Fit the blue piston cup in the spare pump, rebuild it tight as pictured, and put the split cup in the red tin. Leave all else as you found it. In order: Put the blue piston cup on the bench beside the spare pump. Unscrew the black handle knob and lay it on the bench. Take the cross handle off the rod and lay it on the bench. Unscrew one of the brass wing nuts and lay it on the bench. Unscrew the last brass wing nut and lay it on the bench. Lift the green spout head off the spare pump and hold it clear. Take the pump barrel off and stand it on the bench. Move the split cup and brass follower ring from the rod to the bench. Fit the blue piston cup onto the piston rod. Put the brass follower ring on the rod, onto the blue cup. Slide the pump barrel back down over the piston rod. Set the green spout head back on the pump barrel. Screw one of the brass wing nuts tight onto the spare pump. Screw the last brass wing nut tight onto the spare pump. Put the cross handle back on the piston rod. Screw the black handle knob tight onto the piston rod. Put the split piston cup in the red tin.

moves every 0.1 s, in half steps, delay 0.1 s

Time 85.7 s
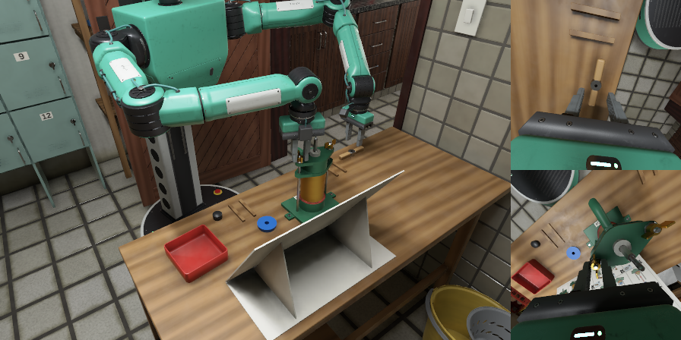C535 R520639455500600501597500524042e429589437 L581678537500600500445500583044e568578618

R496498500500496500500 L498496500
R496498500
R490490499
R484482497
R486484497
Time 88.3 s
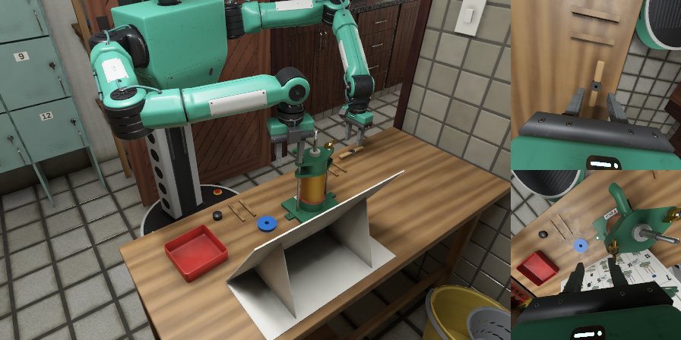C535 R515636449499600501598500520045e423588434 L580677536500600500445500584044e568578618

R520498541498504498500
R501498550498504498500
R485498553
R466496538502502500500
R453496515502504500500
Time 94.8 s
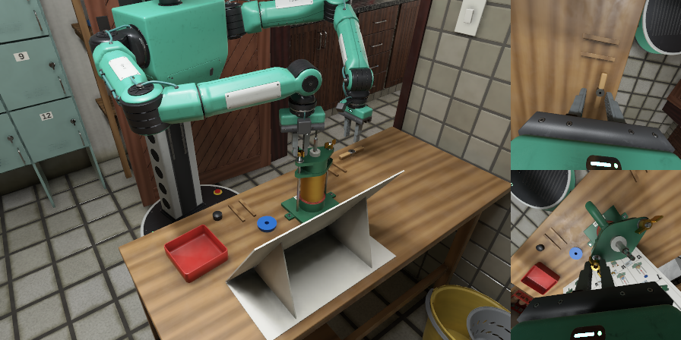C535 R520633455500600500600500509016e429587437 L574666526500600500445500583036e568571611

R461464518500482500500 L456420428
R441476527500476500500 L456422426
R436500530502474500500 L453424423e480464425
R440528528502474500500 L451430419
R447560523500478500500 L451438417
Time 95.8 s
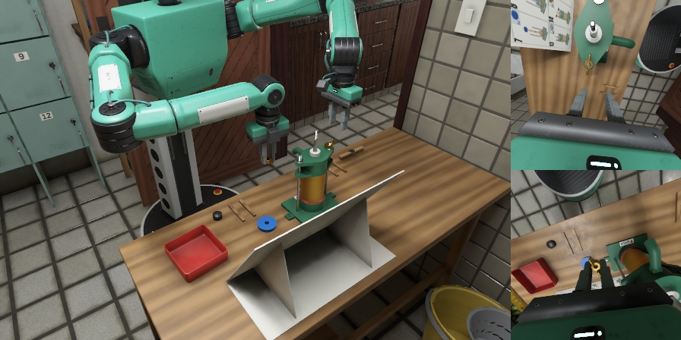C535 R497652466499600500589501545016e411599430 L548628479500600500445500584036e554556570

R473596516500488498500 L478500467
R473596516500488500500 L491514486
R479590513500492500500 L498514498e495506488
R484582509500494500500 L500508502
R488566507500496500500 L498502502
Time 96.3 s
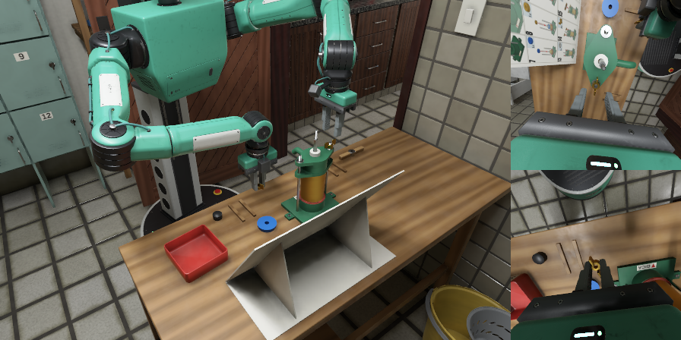C535 R491676469500600501584500554016e408608431 L545629472500600500445500583036e551557564

R496548504
R498532502
R498520502
R500508502
hold
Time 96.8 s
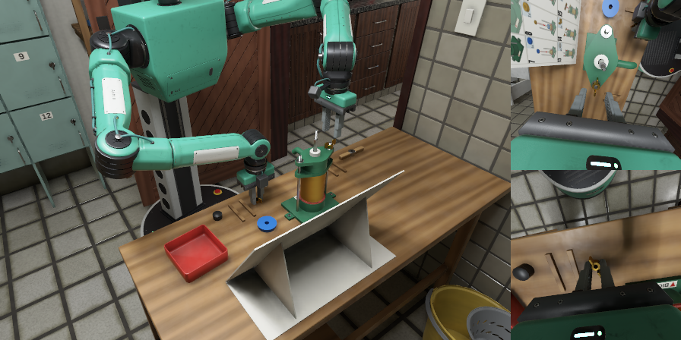C535 R489689470500600501583500555016e407614433 L544629472500600500445500584036e551557564

hold
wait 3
L500498504
L502498504
R500502502
hold
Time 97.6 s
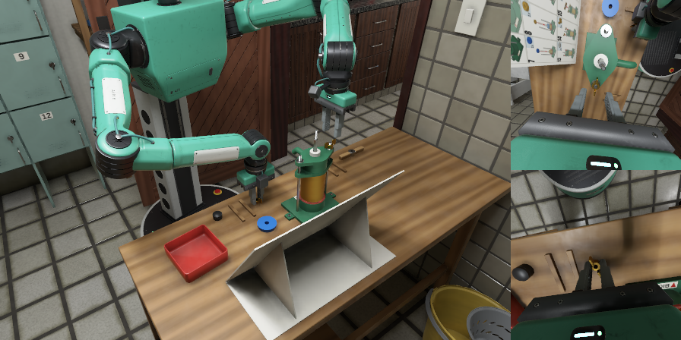C535 R489689470499600500583500555016e407614433 L545629473500600500445500584036e551557564

hold
R500500502500500500520 L498514500
R500494502 L498530500
R500474500 L498536500
R500452500500502500540 L498534502500500500500
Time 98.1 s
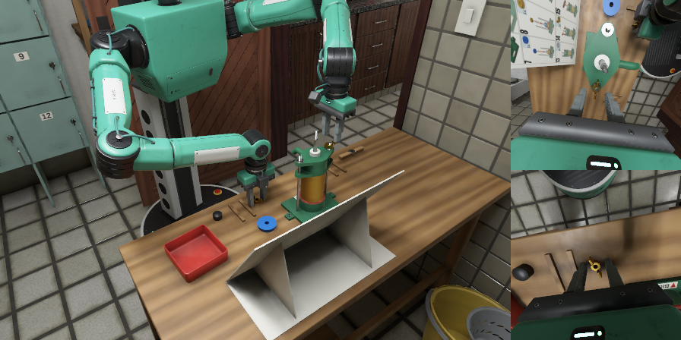C535 R490689470499600501583500555036e407614433 L545634472500600500445500583036e551559564

R500442500504510502540 L498528502
R502444498512522505539 L498522502500500500474
R504458494523540511500
R508474494533554514500 L500502502500498500500
R512480493541566512500 L500498502500486500500
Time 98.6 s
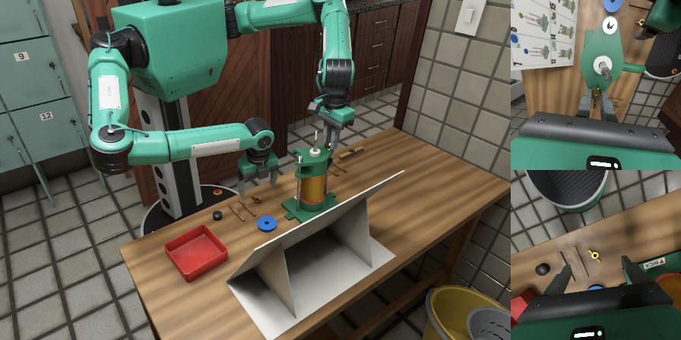C535 R491675468495598518596500529096e406611431 L545640472500600500444500583017e552563563

R516480491544572505500 L500498500500472500500
R519478487546574499500 L500498500500450500500
R523478487548574493500 L500498500498428500500
R525476483547574485500 L500498500498410500500e492486492
R529472480547572477500 L500498500500396500500
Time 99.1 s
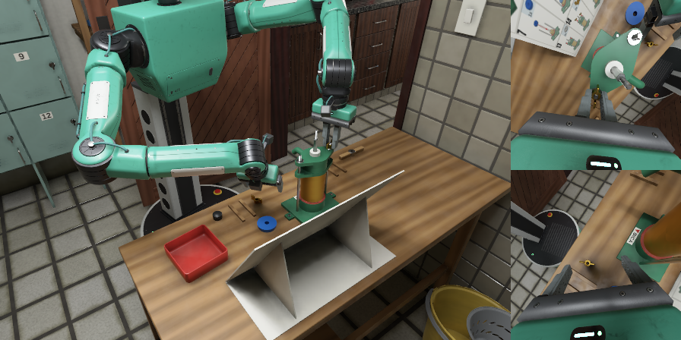C535 R496670465519583552594500466096e395617431 L544640472500600500414500551017e551562563

R533466474548564467500e425544514 L500498500500390500500
R536460466552556459500e431554524 L502498500498396500529
R540452458553544449500 L502498500498434500500
R539448456551532443500 L504496502
R538454464543524445500 L508490506
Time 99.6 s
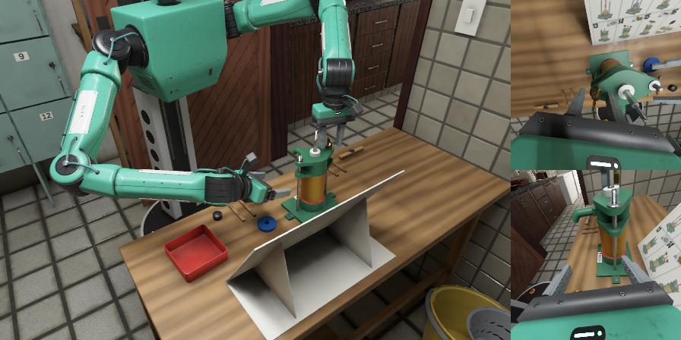C535 R506659455572536560564501423096e375631437 L544640472499600500404500474046e549557562

R535462476531516454500 L514482507
R532474494518510469500 L510484507
R529486508507504486500
R519494511502502494500 L500498502
R508496508
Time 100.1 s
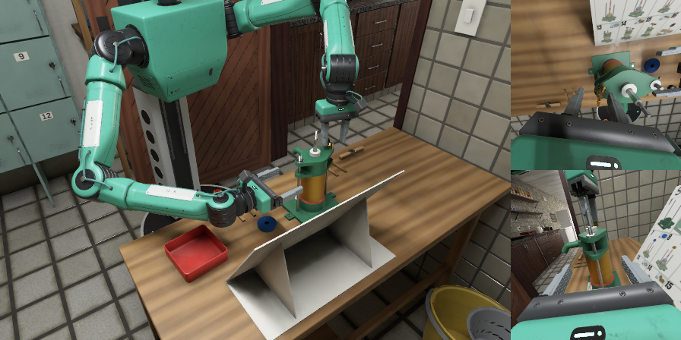C535 R514652451583500555555500417096e379648448 L547638473500600500404500474046e550556563

R502498506
hold
hold
R500498504
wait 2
R500498504
R502498506
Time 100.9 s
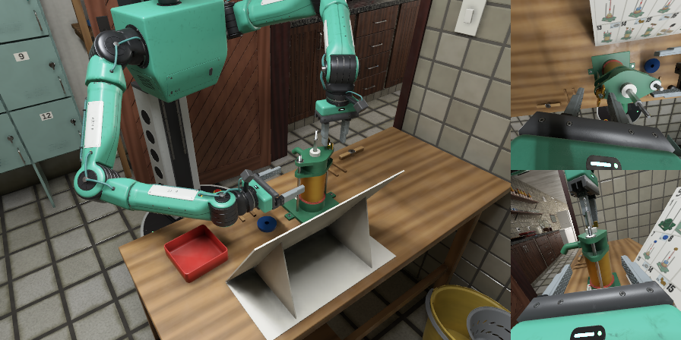C535 R515652452583500555555500417096e380649449 L547638473500600500404500474046e550556563

hold
hold
hold
R517496515 L511498485
R536496528 L524498469500502500500
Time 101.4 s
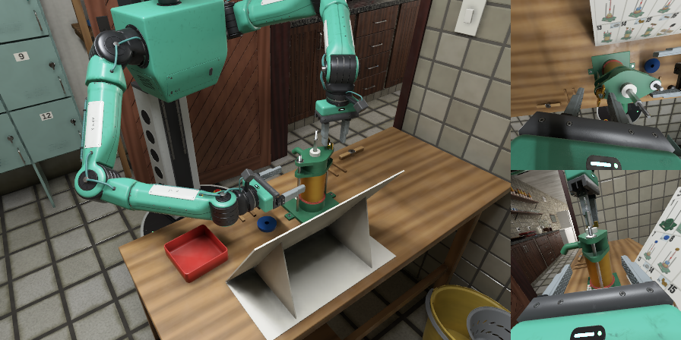C535 R515652452583500555555500417096e380649449 L547638473500600500404500474046e550556563

R552498537 L537500480500504500500
R561498543 L542500506500504500500
R554496541500500500500 L534496530
R544496533 L517496547500502498500
R529498524500500500500 L497496552500504498500
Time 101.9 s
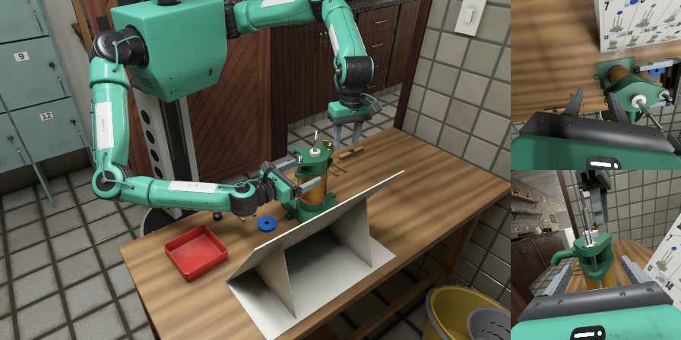C535 R529652461583500555555500417096e392651451 L555638470499600500403499476046e550559561

R519498517 L481496547500504500500e514482533
R511498509 L464498528500504500500
R504498506 L454498505500504500500
R500498502 L461498480502504500500
L476498461500504500500
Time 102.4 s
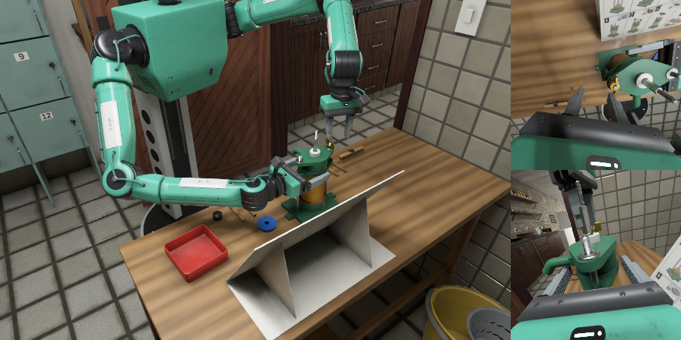C535 R534652465583500555555500417096e397651453 L550638479500600500402500479045e553554568

R498498500 L491498450500504502500
L507498450500504502500
L530498466500504500500
L544498491498504500500
L539496518
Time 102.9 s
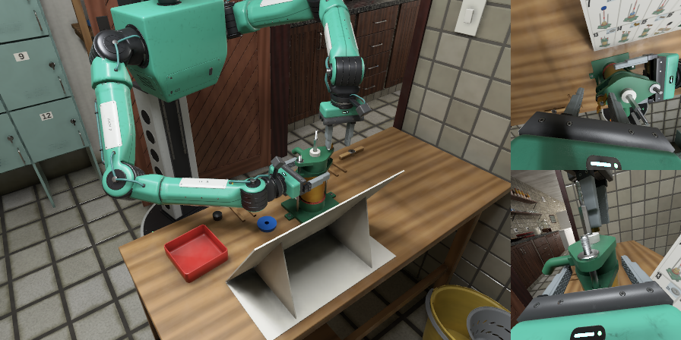C535 R534652465583499555555500417096e397651453 L550638468500600501401500483046e548559558

L528496538498502498500
L511498551500504498500
L493498552500504500500
L472498538500504500500
L457496517500504500500e496486500
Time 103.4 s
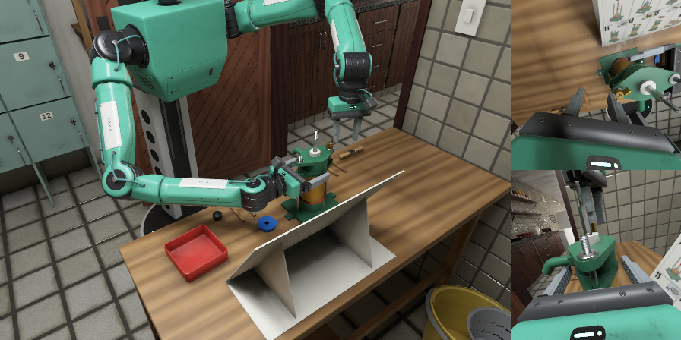C535 R534652465583500555555500417096e397651453 L555637477500600500401500486046e553557567

L457496490502504500500
L464498470502504500500
L479498457500504500500
L497498450
L522498459498504502500
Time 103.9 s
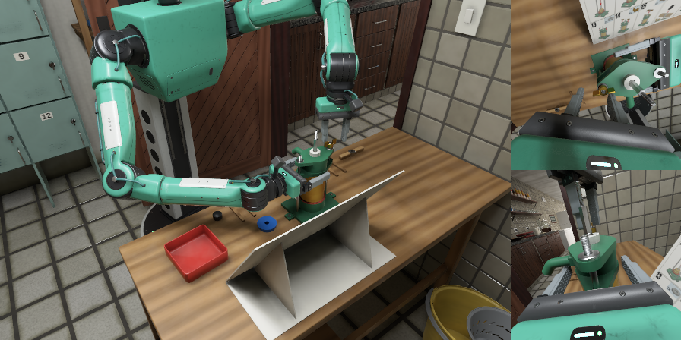C535 R534652465583500555555500417096e397651453 L547637472500600501400501490046e548557560

L539498478
L544498505500502500500
L538498528500504498500
L521498545
L503496552500504498500
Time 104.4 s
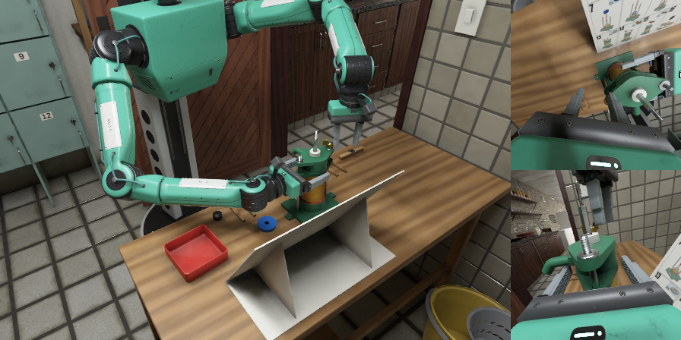C535 R534652465583499555555500417096e397651453 L555637469499600501400499493046e549560560

L483496545500504500500
L464498528500504500500
L456498505500504500500
L457498482500504500500
L470498464500504500500
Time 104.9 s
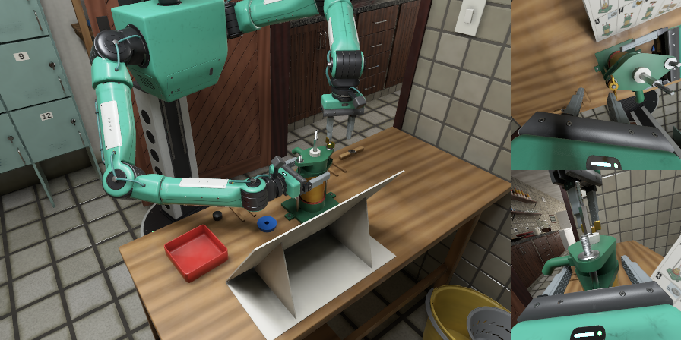C535 R534652465583500555555500417096e397651453 L551637478500600500400500496045e553556568

L489498453500504502500
L511496453500504502500
L530498466
L539498490498502500500e493510486
L543498514498504498500e506506508
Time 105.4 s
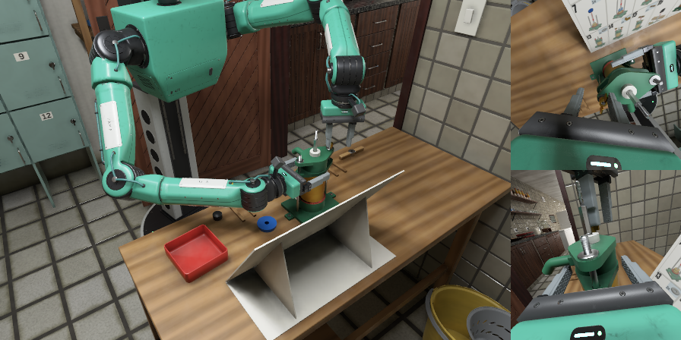C535 R534652465583499555555500417096e397651453 L551637467499600501400499500046e548560558

L532496536e518500527
L513498551500504500500e522492539
L491498551500504500500
L472496540500504500500
L459496516500504500500
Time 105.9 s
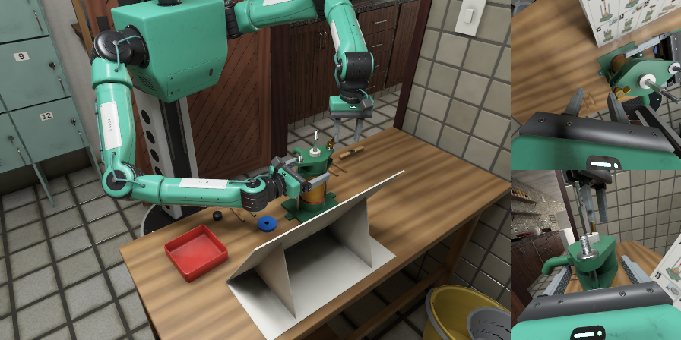C535 R534652465583500555555500417096e397651452 L556637475500600500400500503046e552558566

L454498495
L462498472500504500500
L481498455500504500500
L501498450500504500500
L514498457500504500500
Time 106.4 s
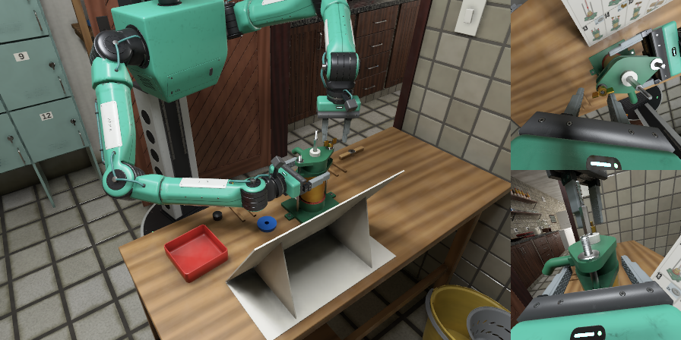C535 R534652465583500555555500417096e397651452 L547636472500600500400500506046e550557562

L513500477
L502498500
L482506527
L467514546
L474510536
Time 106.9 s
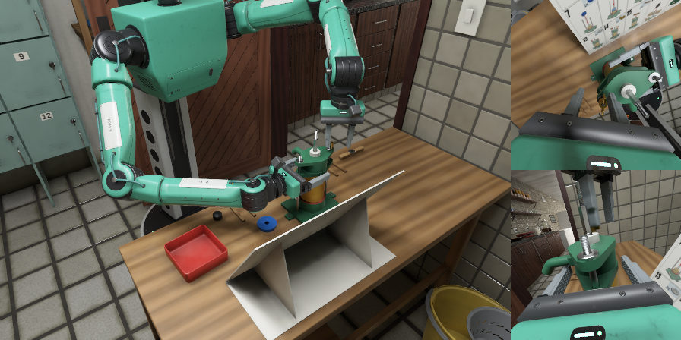C535 R534652465583499555555500417096e397651452 L548637468500600500400500508046e548559559

hold
hold
L500500502500500502464
hold
L498498504500500500500
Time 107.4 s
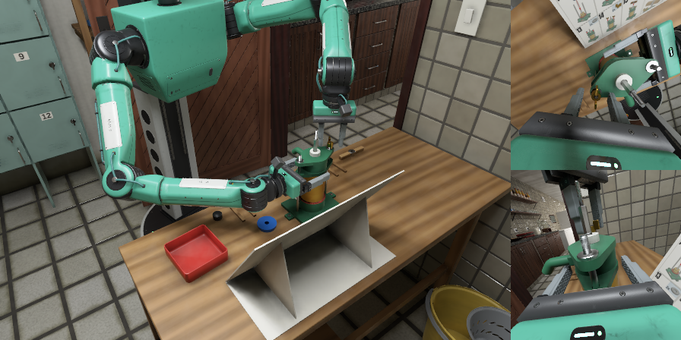C535 R534652465583500555555500417096e397651453 L545639472500600500400500508045e550558562

L498498502
hold
hold
L500498502500500500492
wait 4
R500498500500500500489 L500488502500488498500
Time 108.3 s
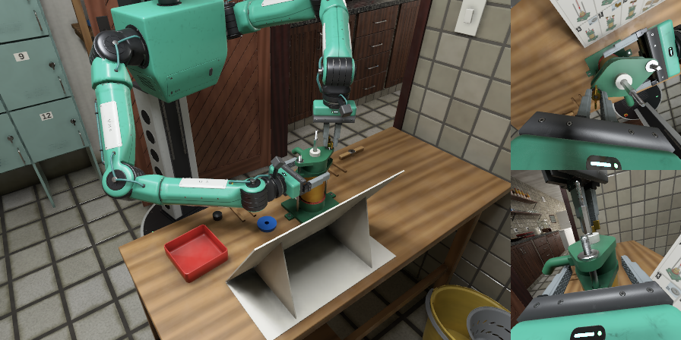C535 R534652465583500555555500417096e397651453 L544639472499600500400499508016e550559562

L500480502500476498500
L500476502500472500500
R500498502500500500475 L500476504500476500500e494484498
L500470506498492500500
L497468510500512500500
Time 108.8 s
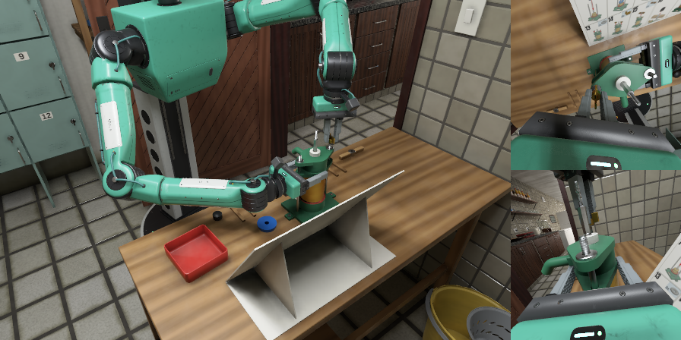C535 R534652465583499555555500417075e397651453 L545634472500600500401500489016e549554563

R500498502 L497482518500534500500
L496498526500554500500
L494510534500574500500
L494516540500586500500
L494520542500590500500e520516527
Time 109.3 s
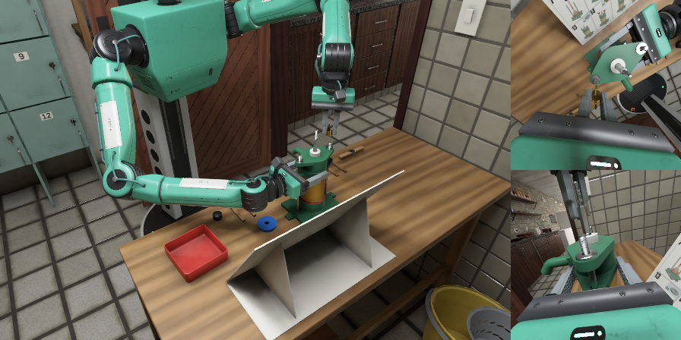C535 R534652465583499555555500417075e397651453 L544632477500600500404500529016e552554568

L492522543500592500500
L492530543500592500500
L494544542502590500500
L494560542502592500500
L492572543500592500500e517542519
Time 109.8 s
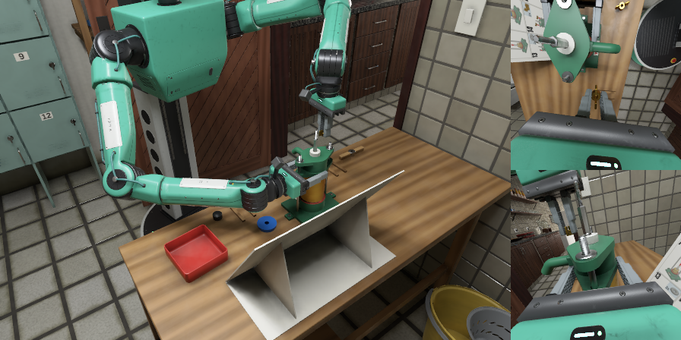C535 R534652465583499555555500417075e397651453 L542641489500600500461500592016e558560577

L494586542500592500500e515544517
L494594542500592500500
L494598542500592500500
L494600540500590498500
L494600536500580498500
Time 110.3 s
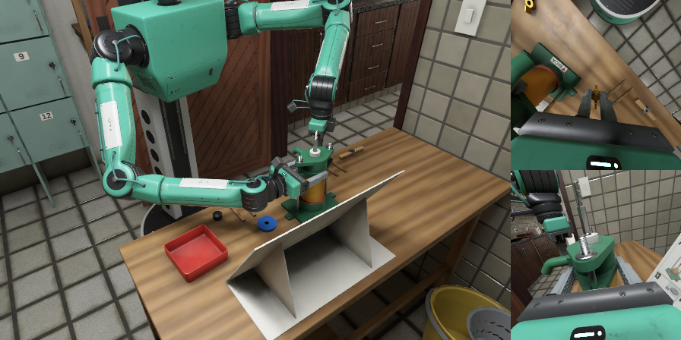C535 R534652465583499555555500417075e397651453 L541668501500600500554500584016e564577584

L494594530500566500500e502548500
L497576518500538500500
L498554506500514500500
L498534502500504500500
L498522502
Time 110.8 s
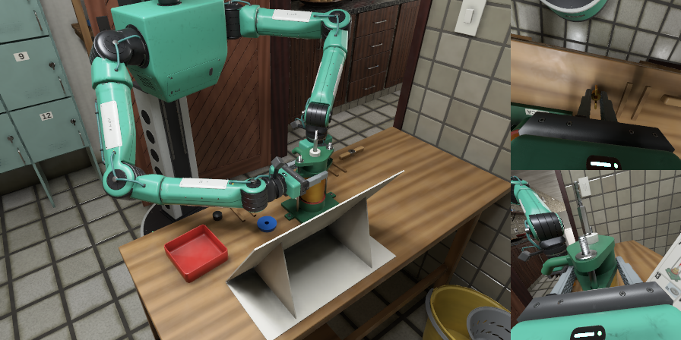C535 R534652465583500555555500417075e397651453 L540688506500600501583500556016e564586583

L498510502
hold
hold
R500492502 L500502502500500500519
R500486502 L500496502
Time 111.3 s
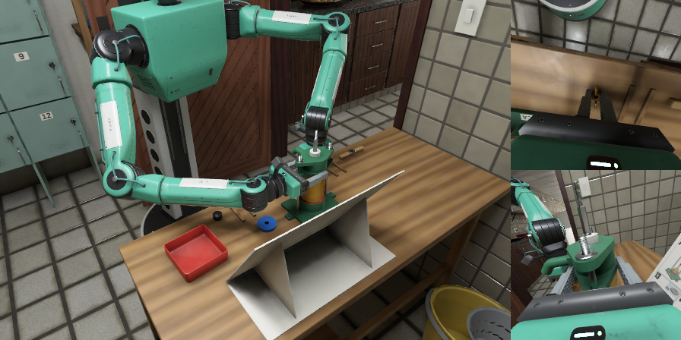C535 R534652465583500555555500417075e397651453 L540691506500600500583500555018e563587583

R500478502 L498472502
R498472502 L496448502500498500540
R498472502 L496440502504490504540
R498476502 L496446502511480509533
R500476502 L498460498519462517500
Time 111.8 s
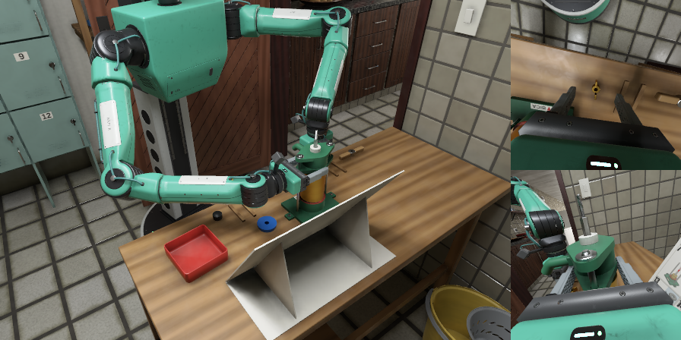C535 R535648465583500555555500417075e397649451 L540681507498600503580500560075e564583584

R500476502 L494474496528446526500e492512474
R498476502502500498500 L490482495530436538500e493524480
R498476502 L489480491527430545500
R498478502 L491478488521428549500
R498478502 L489476485513428551500
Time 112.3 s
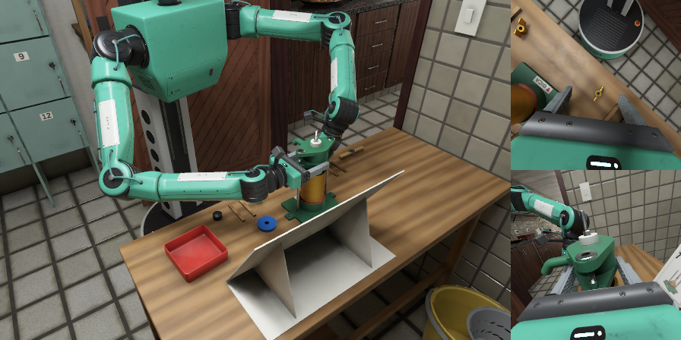C535 R535643465583500555555500417075e397648449 L538674504460590515535500594089e563586582

R498478502 L491474480505428554500
R498478502 L493474476499426554500
R498478502 L496472472491426553500e508554572
R500478502e506488492 L502468468483426549500e505550582
R500476502 L510460461478422543500e501548590
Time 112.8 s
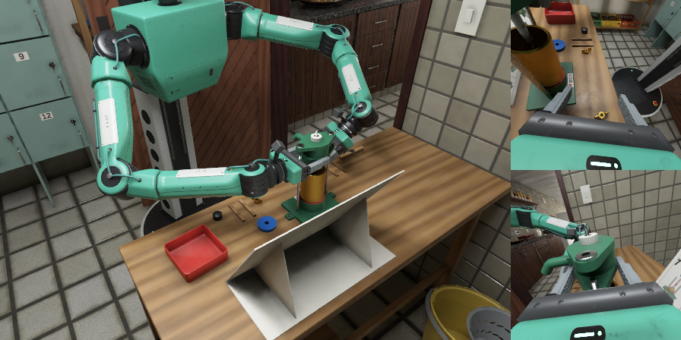C535 R535639465583500555555500417075e396646448 L537667497423558472465500594089e565600597

R498478502 L515454455478420533500e497542586
R498480502 L517450445481424519500e498522560
R498478500 L515454441488436509500
R498478500 L505470450494460502500
R498478500 L494490464498482498500
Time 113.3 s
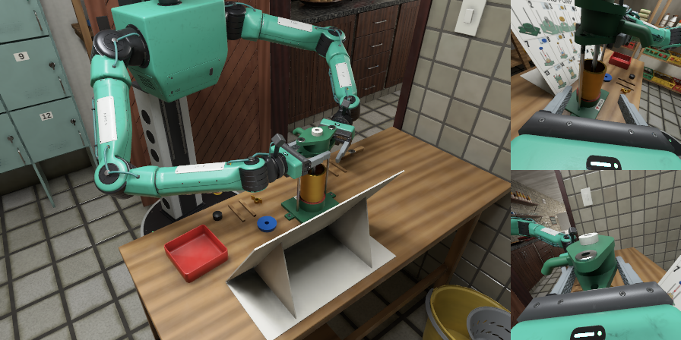C535 R535634465583500555555500417075e396643445 L542656483450535420415499552089e566607615

R498478502 L491498479498492498500
R496476502 L491498490
R496470502
R498464502 L496496502
R498458502
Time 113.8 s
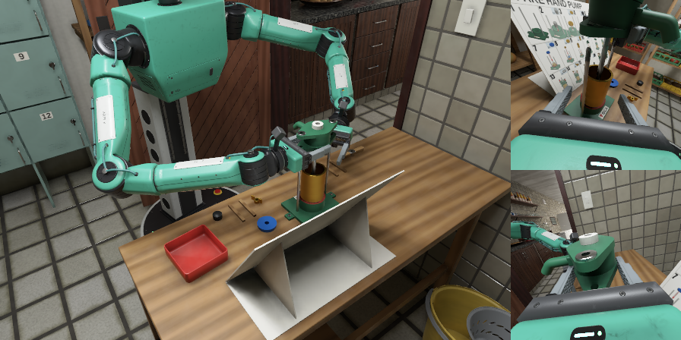C535 R535629465583500555555500417075e396640443 L541656479455534417412500548089e566608613

R498454500
R498448500
R496446502
R492446498
R488448495
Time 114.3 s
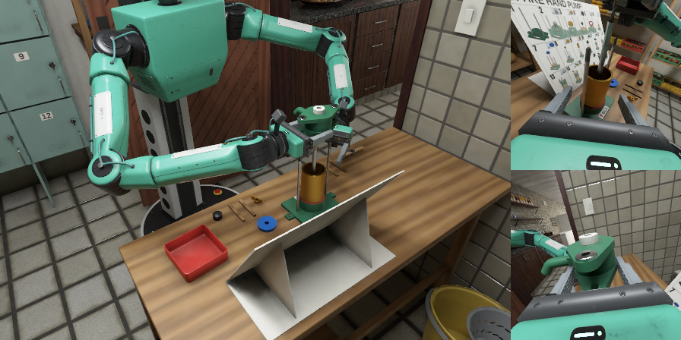C535 R535617465583500555555500417075e397634440 L541656479455534417412500548089e566608613

R479456489
R471466484
R463476478
R454486473
R444494465
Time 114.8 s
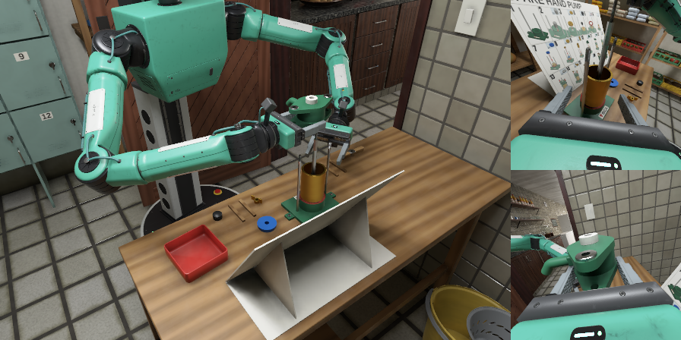C535 R527609460583500555555500417075e392629436 L541656479455534417412500548089e566608613

R436494460
R427494456
R423496452
R423496452e438490500
R427496454
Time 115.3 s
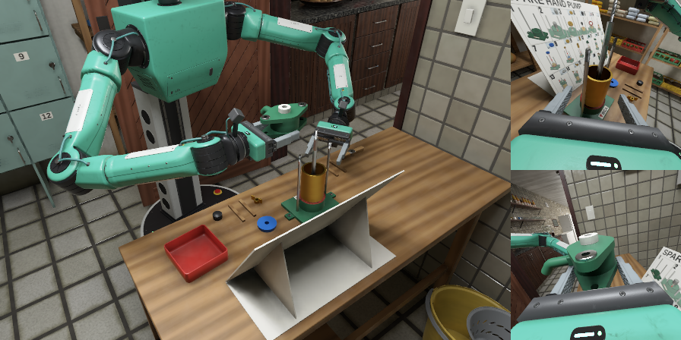C535 R507609446583500555555500417075e371628435 L541656479455534417412500548089e566608613

R433494458
R442496463
R450496469
R458496474
R465496480
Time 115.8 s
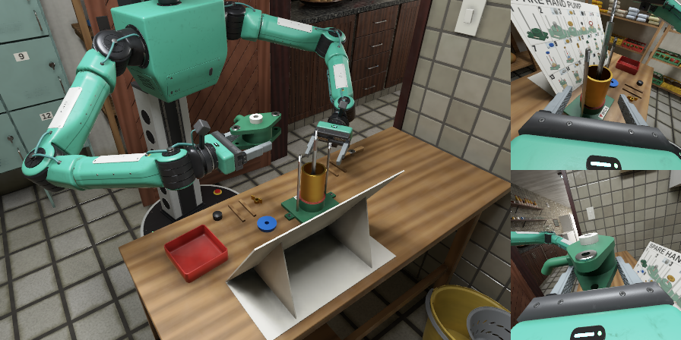C535 R492609437583500555555500417075e361626436 L541656479455534417412500548089e566608613

R471494484
R481496491
R488494495
hold
hold
